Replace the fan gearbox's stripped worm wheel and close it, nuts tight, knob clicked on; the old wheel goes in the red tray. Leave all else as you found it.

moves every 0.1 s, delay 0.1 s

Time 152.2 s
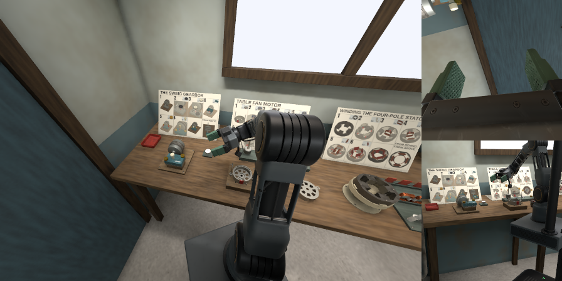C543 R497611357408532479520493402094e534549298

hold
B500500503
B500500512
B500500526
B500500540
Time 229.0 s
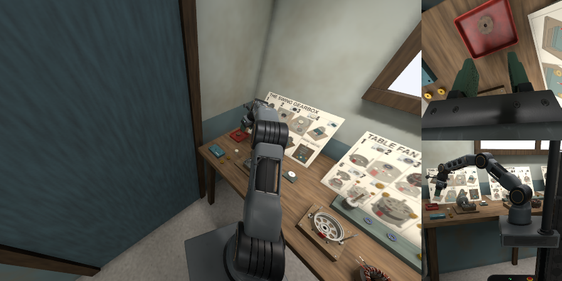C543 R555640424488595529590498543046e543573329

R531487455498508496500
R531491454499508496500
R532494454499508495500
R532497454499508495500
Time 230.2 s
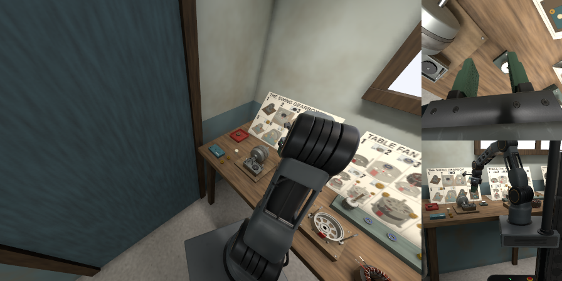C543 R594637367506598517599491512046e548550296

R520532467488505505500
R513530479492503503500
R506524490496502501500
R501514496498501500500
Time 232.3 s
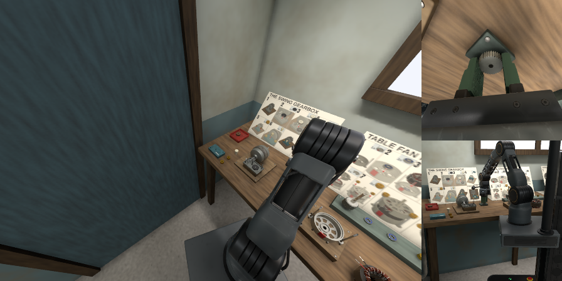C543 R604660352500600501600500504031e560557302

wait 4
R499490500
R497480501500499500500
R488473503500495500500
R476471506500491500500
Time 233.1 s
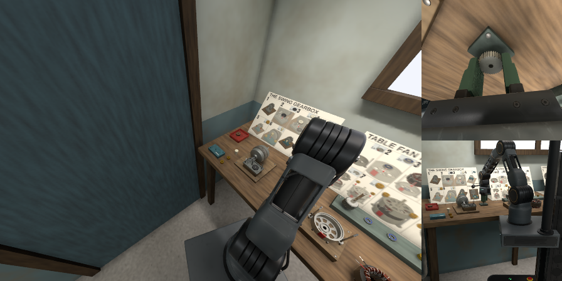C543 R603656352500600501600500505031e558556301

R465473509500488500500
R459477510500485500500
R455482511499484500500
R454484512500484500500
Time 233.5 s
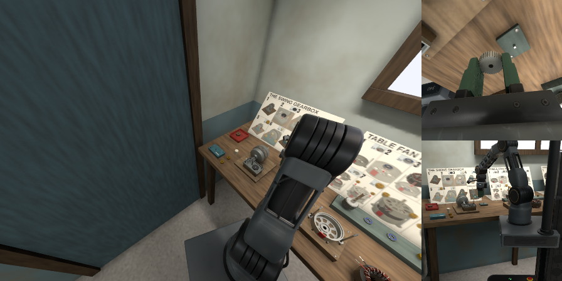C543 R590645355501600501598499522031e549550296

R453487512500483501500
R453489512500483501500
R453492512500483501500
R457495511500484500500
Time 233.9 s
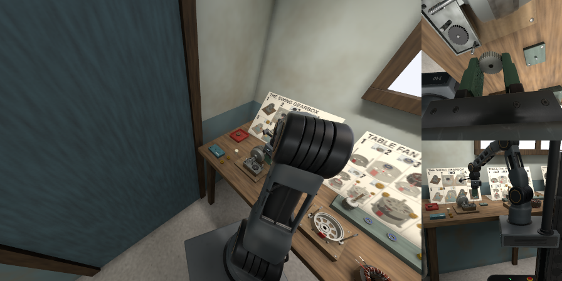C543 R570639360501600500589499545031e540547292

R467499509500488500500
R478502506500492501500
R489503503500496501500
hold
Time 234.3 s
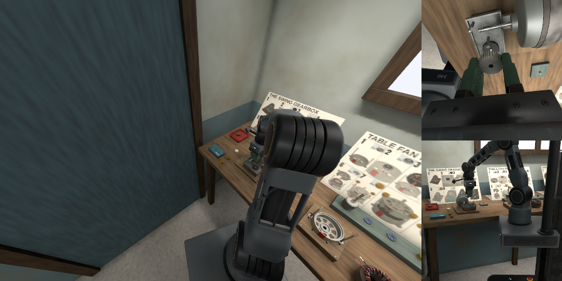C543 R556638363501600500580499560031e536547292

R500500500
hold
R500501500
R500508500
R500514500
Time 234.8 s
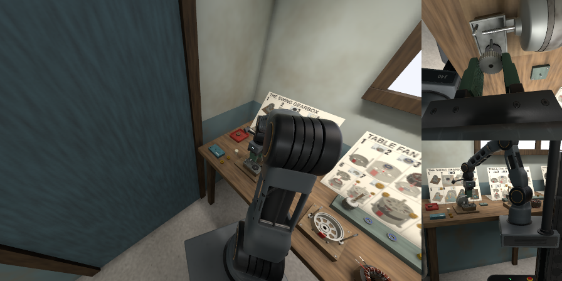C543 R554638364500600500579499561031e536547292

R501515500
R501514500
R500517500
R500520500
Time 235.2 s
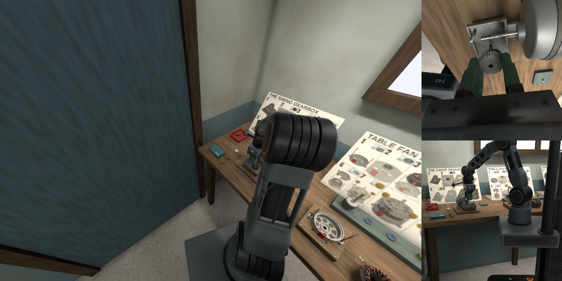C543 R554644364500600500579500561031e537548295

R500519500
R500514500
R500507500
hold
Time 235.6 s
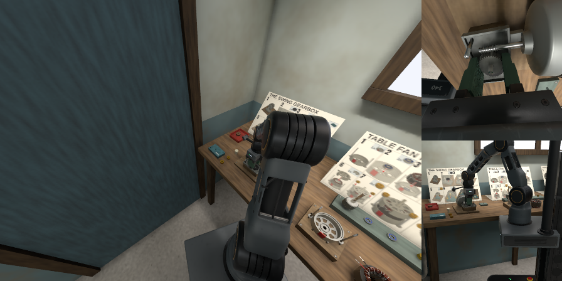C543 R554652364500600500579500561031e538550299

hold
R500502500500500500511
hold
hold
hold
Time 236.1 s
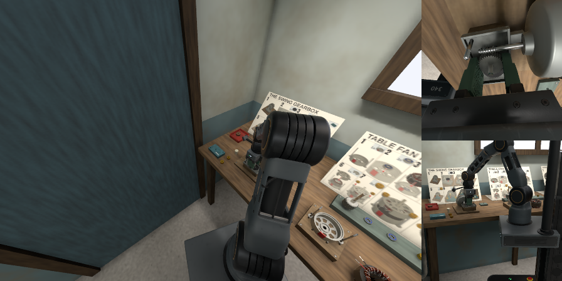C543 R554652364500600501579499561036e538550300

hold
hold
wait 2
R500490500
R500480500500500500530
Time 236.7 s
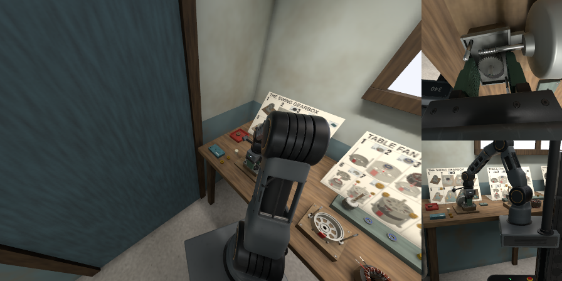C543 R554652364500600501579499561042e538550300

R497476502
R493478506
R482486513
R471494521
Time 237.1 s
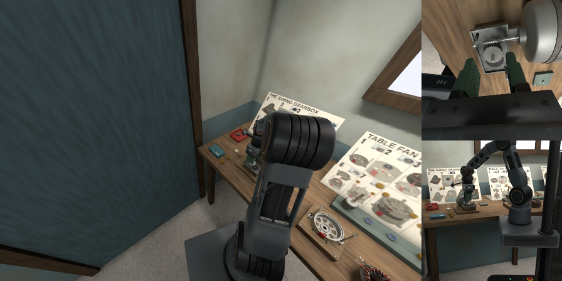C543 R552643365500600501579499561042e536548295

R463503527
R461509528
R460513528500500500500
R460514529
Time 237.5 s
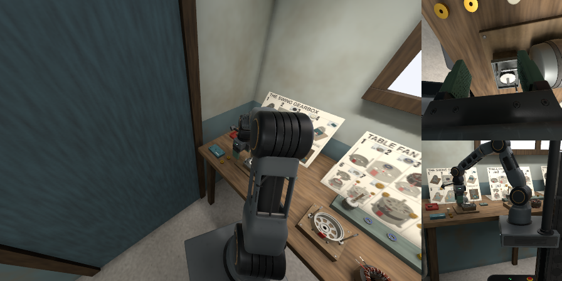C543 R537644376501600500579499561072e532551302

R461516529
R461517528
R462518527
R465517525
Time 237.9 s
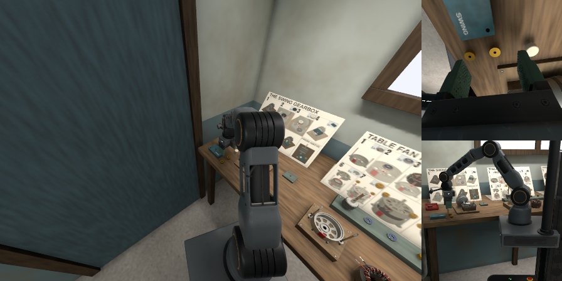C543 R520651388501600500579499561072e527558314

R473514520
R481510514
R491505507
R497502502
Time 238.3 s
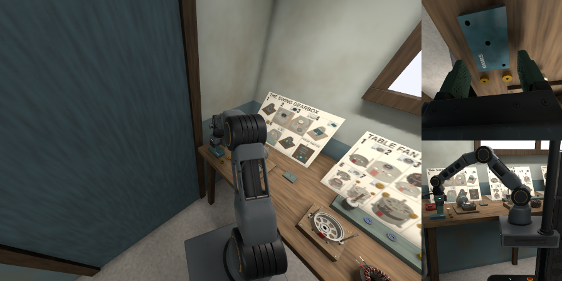C543 R509656396501600500579499561072e521565322

hold
hold
R500508501
R500516501
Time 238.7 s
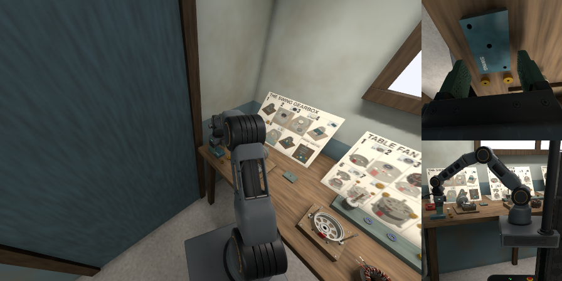C543 R509656396500600500579499561072e521565323

R500520500
R500517499
R500510500
hold
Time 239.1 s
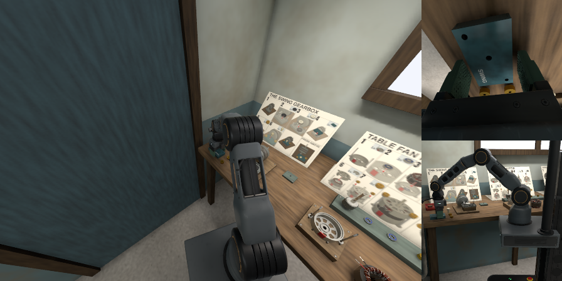C543 R509664396500600500579500561072e520568325

hold
R500499500500500500460
R500499500500500500460
R500499500500500500460
R500500500500500500460
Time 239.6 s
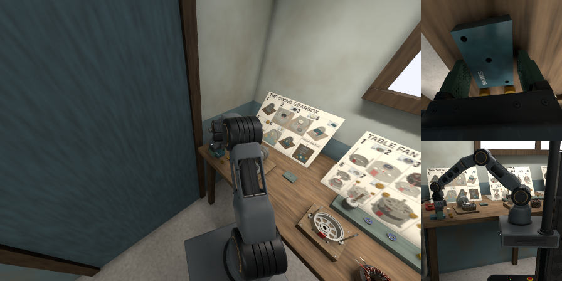C543 R509664396500600500579500561068e520569326

R500500500500500500460
R500500500500500500490
R500500500500500500490
R500500500500500500490
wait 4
R501488499
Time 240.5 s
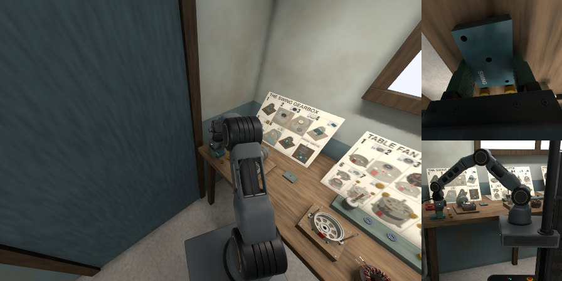C543 R509664396500600500579499561057e520569326

R504474497
R512463491
R521459484
R531463477
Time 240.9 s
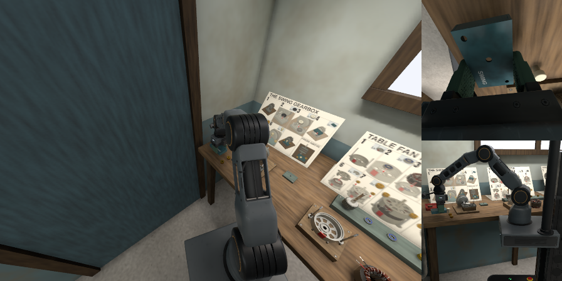C543 R512652393500600501579499561057e522564321

R538471471
R543479469
R545484467
R546490466
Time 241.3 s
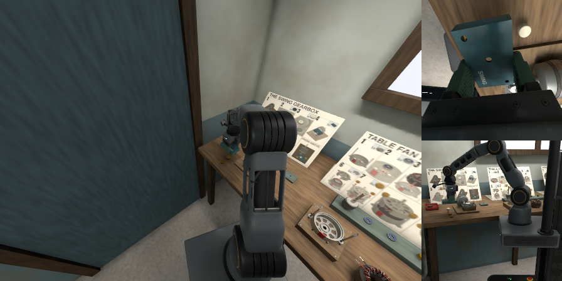C543 R529641381500600501579499561057e529553308

R545494466
R545499466
R543502468
R535505475
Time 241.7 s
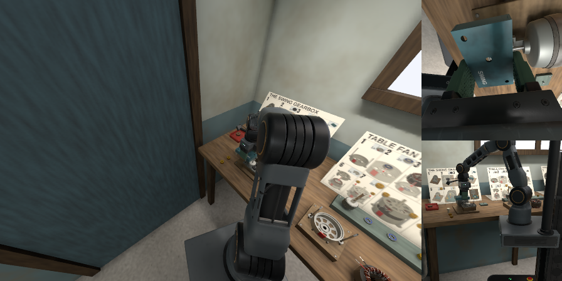C543 R548639367500600501579499561057e534548296

R524507483
R512505491
hold
hold
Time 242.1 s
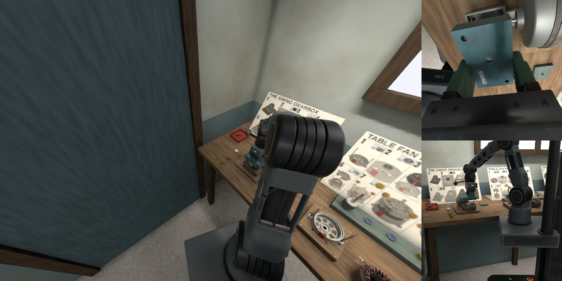C543 R556641361500600500579499561057e536547292

hold
R500507501
R500514501
R500517500
R500515500
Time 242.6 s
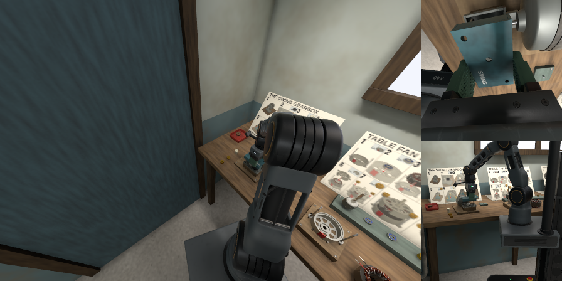C543 R556644361501600500579499561057e537547293

R500512500
R500510500
R500509500
R500508500
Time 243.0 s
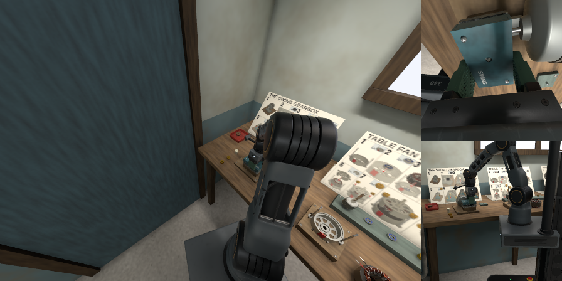C543 R556649361501600500579499561057e538548296

R500505500
hold
hold
R500502500500501500512
hold
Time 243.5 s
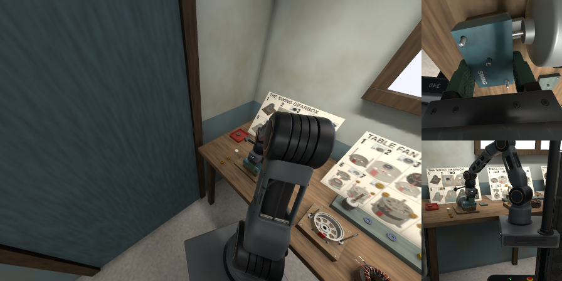C543 R556651361501600500579499561057e538549298

R500502500500500500500
hold
hold
hold
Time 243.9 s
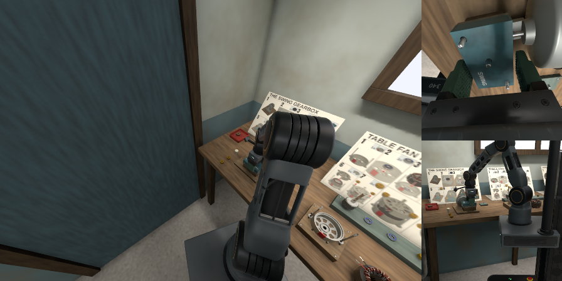C543 R556651361501600500579499561067e538549298

hold
hold
R500489500
R499479500500500500466
R495475502
